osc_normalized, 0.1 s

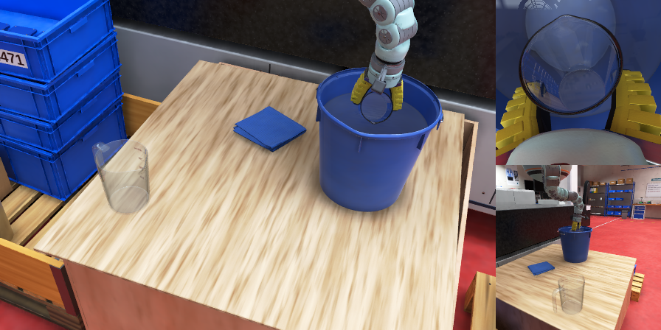R 17 192 811, -4 -12 -99, 82 -57 4, 60. Camera 668 974 1444, -30 -70 -65, -93 38 2

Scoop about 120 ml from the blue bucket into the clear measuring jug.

[0.001, -0.005, -0.064, 0.000, 0.000, 0.000, -0.16]
